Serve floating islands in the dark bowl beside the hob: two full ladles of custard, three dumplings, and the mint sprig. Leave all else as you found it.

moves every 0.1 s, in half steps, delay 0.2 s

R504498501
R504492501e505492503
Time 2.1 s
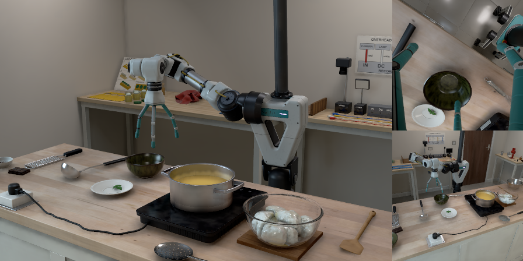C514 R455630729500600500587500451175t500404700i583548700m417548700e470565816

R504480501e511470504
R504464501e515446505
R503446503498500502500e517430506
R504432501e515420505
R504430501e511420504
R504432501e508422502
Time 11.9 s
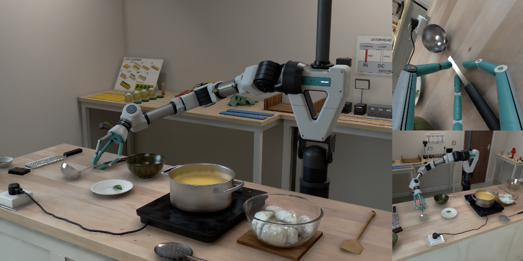C514 R395655720458558430529582550027t500480699i517510700m483510700e508598806

hold
Ri500501500m500501500
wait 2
R504496499
Ri500502500m500502500
hold
R504498499
Rt500505500i496498500m504498500
hold
Rt500505500i496498500m504498500
Rt500505500i496498500m504498500
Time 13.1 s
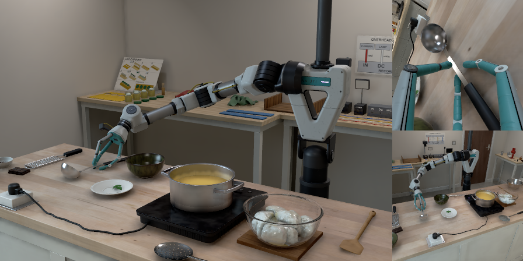C514 R396656720458558430529582550025t500481699i517509699m484509699e508598806

Rt500501500i496498500m504498500
Rt500501500i499500500m501499500
Rt500505498i495497498m505497498
Rt500507497i494496497m506496497
Rt500508497i493496497m507496497
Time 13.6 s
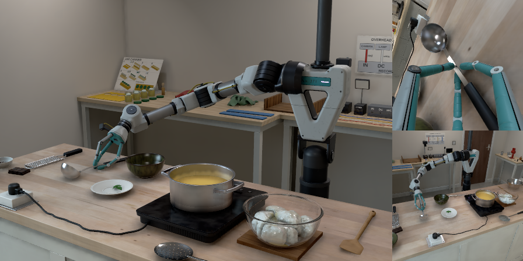C514 R396656720458558430529582550012t500486700i510506699m490506699e508598806

Ri495497498
Rt500505499
Rt500504499i497498499m502498499
hold
Rt500504499
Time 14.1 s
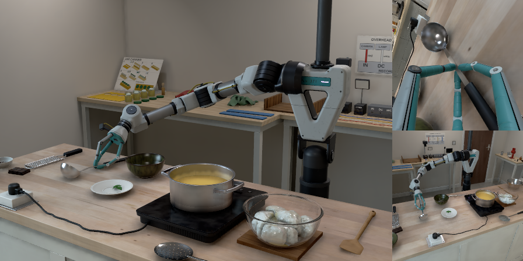C514 R396656720458557430529582550005t500489698i507504698m493504698e508598806

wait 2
R504492499
R504488499
R504480499t500503499i497499499m502499499
R504470499t500502500i497498499m503499499
R504456499
R502442498
R504426501
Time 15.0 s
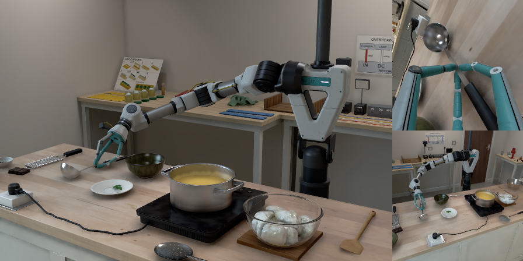C514 R396654720458558430529582550005t500490698i507505698m493504698e508597806

R504416501t500502499i496497498m505498498
R504412499t500503499i494496497m506497498e497472505
R504416499t500505498i495496498e497478503
R504432499498500500500t500504499
R502452498m505496498
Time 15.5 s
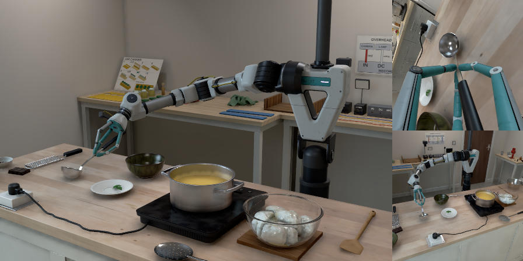C514 R396641720458558430529582550004t500491698i507504698m493504698e508590809

R504474501t500502500i494497498
R502484500
Rm506497498
hold
hold
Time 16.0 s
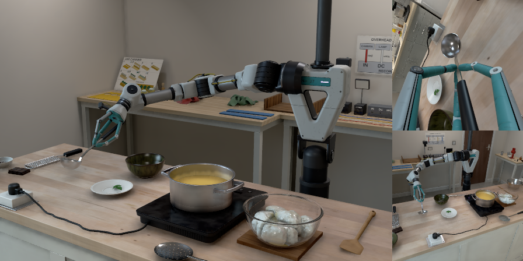C514 R396632720458557429529582549003t500492698i507505698m493504698e508588809

hold
R504496499
Rm506497498
R506496499
hold
hold
R504494501
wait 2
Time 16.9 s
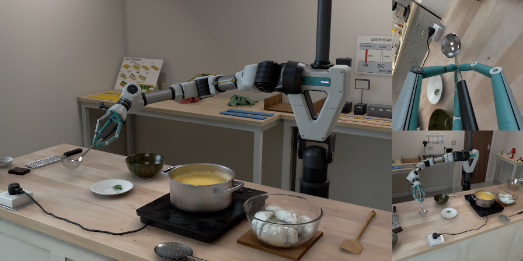C514 R396632720458557429529582549003t500492698i507505698m494504698e508588810

R509490496502498500500
R514484491504496501500m506498498
R528464475509488498500
R543446462513480497500
R557426447518472494500m506497497
R565418436520466492500
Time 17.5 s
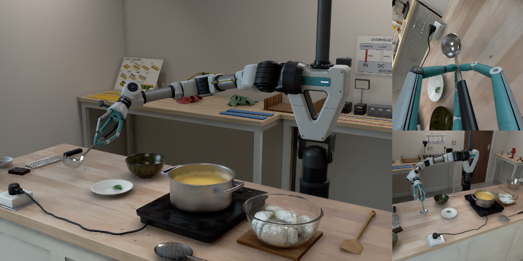C514 R398630718461559430528580552003t500493698i507505698m494505698e508586810

R569412429520464492500i494497498e455460462
R570410423522462493500e451462452
R570408421522462493500e443466441
R571408419522462493500
R569410417523464491500
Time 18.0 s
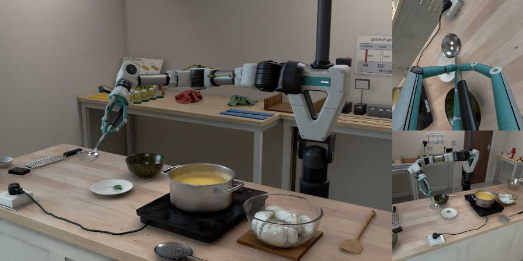C514 R411615705480570432518571568003t500493698i507505698m494505698e501578805

R570412413523464491500
R571414409524464493500
R572416407524462493500
R572422403524462495500
R573430401525462497500
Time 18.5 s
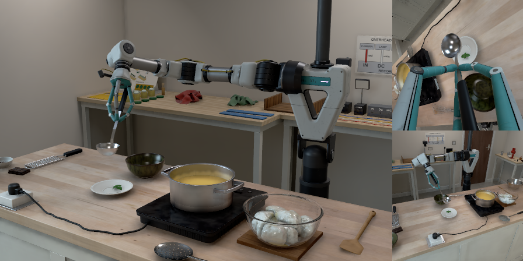C514 R426598689500581441503559581003t500493698i507505698m494505698e490569791

R576440398527462500500
R580448395528462502500
R583456391528460504500
R586464388529460506500e479442362
R588470386529460508500e489440362
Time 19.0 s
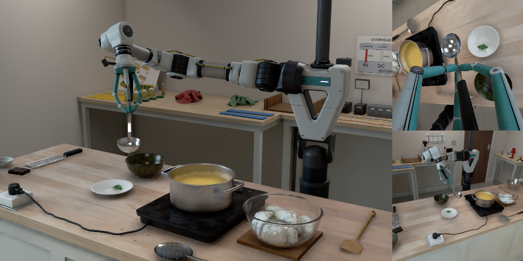C514 R441587670515590459481543588003t500493698i507505698m494505698e480559768

R591474385529460508500
R595476386527462508500i493497498
R599478386525464509500
R604484390523468509500
R609488393518472510500m507498498
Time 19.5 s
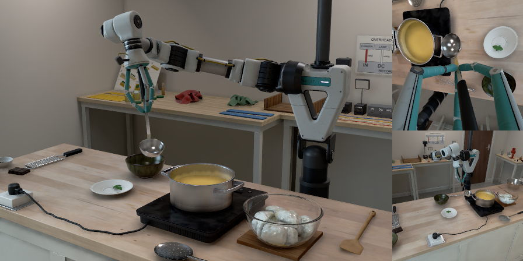C514 R458582648519597482455524586003t500492698i507505698m494505698e477547740

R615490396516476510500
R616492399514480509500
R618494401512480509500e546472385
R616498402512482509500e553472389
R608506411510484508500e551484397
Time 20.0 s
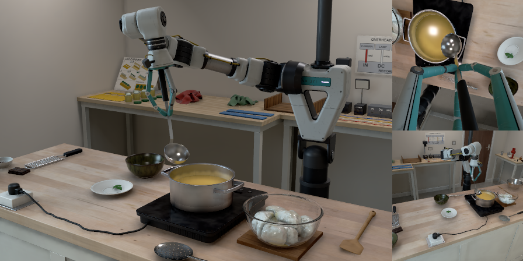C514 R479581628514599498439510579003t500492698i507505698m494505698e483540714

R597514423509486506500e548490410
R574528442507490506500e535504434
R554542461503492503500
R534554477
R521562486m506497497
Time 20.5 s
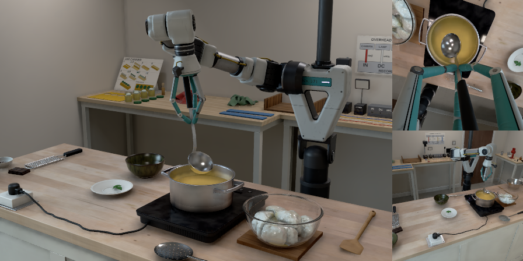C514 R498584612509599507431501572003t500492698i507505698m494505698e493536694

R514566493
R511568496
R508566500498500498500
R505564503495500495500
R495554513488500489500
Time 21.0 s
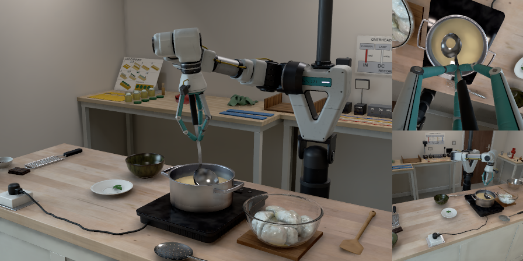C514 R501597609509599507430501571003t500492698i506505698m494504698e492542691

R484544525479500483500i494497497
R473534537471500475500
R468532544466500470500
R465530546462500469500
R466532544462500467500
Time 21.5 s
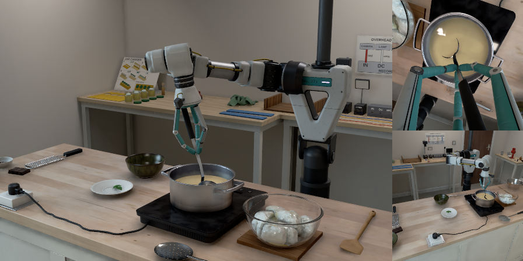C514 R499607612518598496430516570003t500492698i507505698m494505698e485550701

R471530541464500470500
R474526535467500472500
R482508525476500480500
R490486516485500486500
R499462506
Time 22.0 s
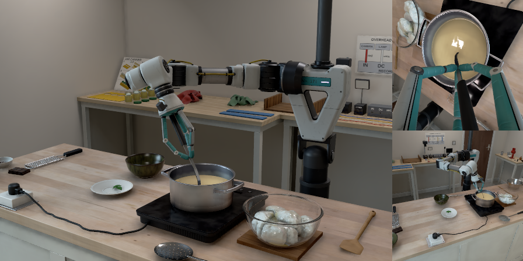C514 R493613618538588473437546562003t500492698i507505698m494505698e477563724

R503446503
R504430501
R504422501
R503420503498500500500t500501500m507497498e501470494
R502424502
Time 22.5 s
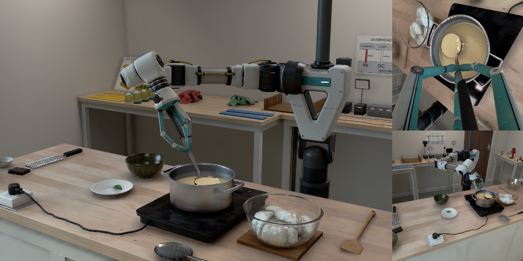C514 R493606619542585469439552560003t500493698i507505698m494505698e476564728

R501436504495500497500i493496497
R499452506493500494500
R498470508492500492500
R496480509490500492500t500501499
R498490510492500492500
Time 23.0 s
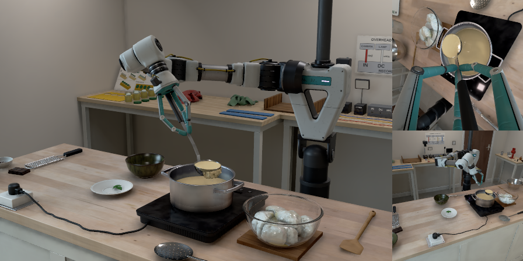C514 R492593620543584467440554559003t500493699i507505698m494505698e476559727

R498492508493500494500
hold
Rm507496497
R504496501
hold
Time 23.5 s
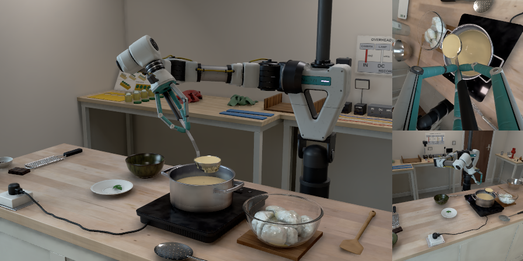C514 R491591621546581463442559556003t500493698i507505698m494505698e476560730

hold
hold
hold
R503496503
hold
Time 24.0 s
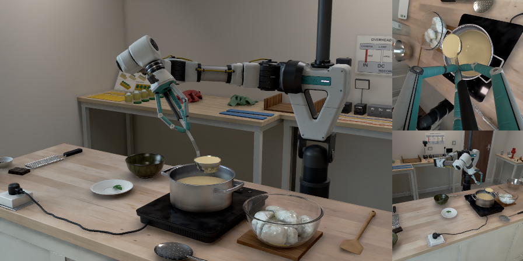C514 R491592621546581463442559556003t500493698i507505698m494505698e476560731

hold
hold
hold
Rm508496496
hold
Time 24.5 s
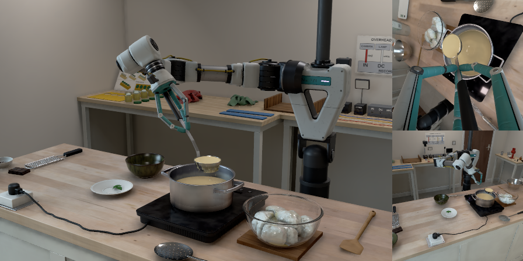C514 R491592621546581463442559556003t500493698i507505698m494505698e476560731

hold
Rt500501500m507497497
hold
hold
hold
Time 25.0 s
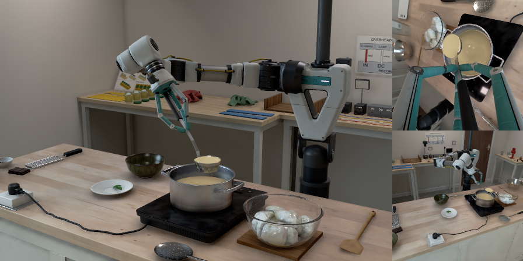C514 R491592621546581463442559556003t500493698i507505698m494505698e476560731

hold
hold
hold
R503496503
R503498505497500497500m507496497
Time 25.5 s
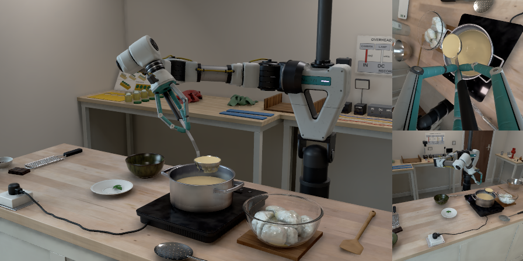C514 R491592621546581463442559556003t500493698i507505698m494505698e476560731

R500500510495502495500
R494502519493504492500
R487502532493504492500
R477498550497504493500
R467494566503504497500
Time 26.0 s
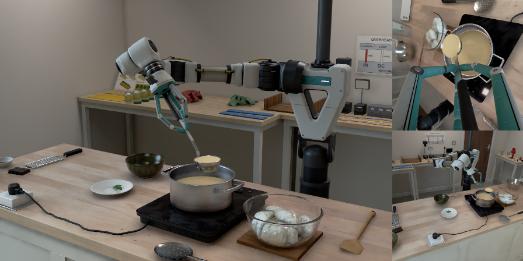C514 R491592622548579461444561556003t500493698i507505698m494505698e476561733

R455488582506502499500
R446486597508502502500
R438488607507500504500
R434492615
R434500616
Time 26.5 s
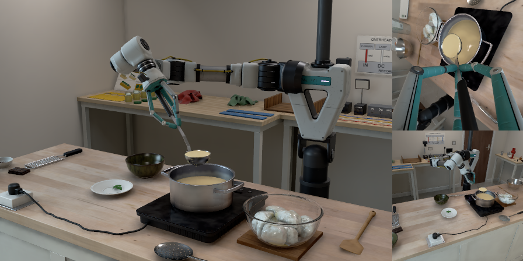C514 R482591636548579462446561558003t500493698i507505698m494505698e475562743

R433504618
R433512618
R434514616
R435520617
R435524617
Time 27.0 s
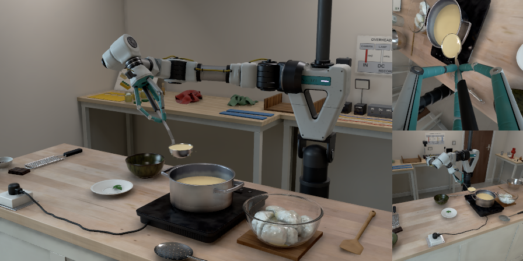C514 R468593660547580463445559559003t500493698i507505698m494505698e477563758

R435528617
R435528617
R436530615
R436528615
R436528613
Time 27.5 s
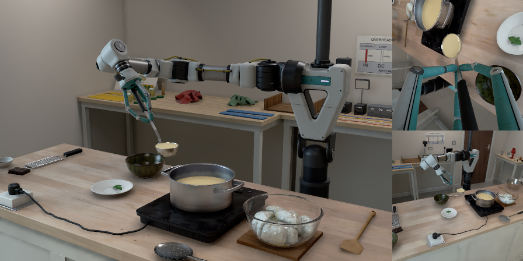C514 R454599683547580463445559559003t500493698i507505698m494505698e480565771

R439526611502500502500
R442526604503500503500
R448526599505500503500
R452526588505500503500
R459524577507500506500
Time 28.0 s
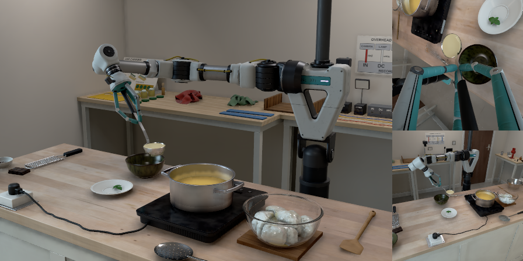C514 R441605705546581464445558560003t500493698i507505698m494505698e483565777

R468520563508500508500
R479514551512500511500
R491504533515500514500
R500494516521500517500
R515484497524500522500
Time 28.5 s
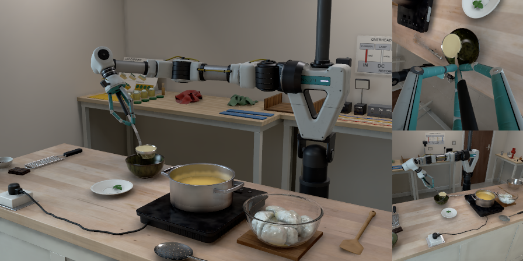C514 R433610719543585469443552563003t500493698i507505698m494505698e483566778

R524476483527500524500
R533470470530498529500
R537468463532500530500
R532474466529500525500
R526480475520500519500
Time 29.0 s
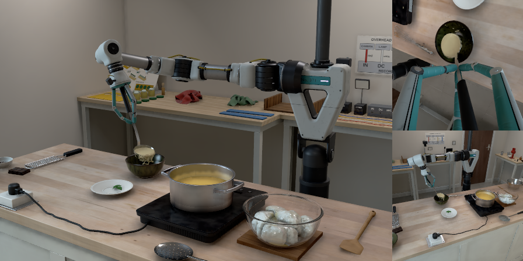C514 R435608718528595485436530570003t500492698i507505698m494505698e484564780

R518486482515500514500
R517488487512500511500
R515490487512500509500e493500484
R516490485510500508500
R518490482514500511500
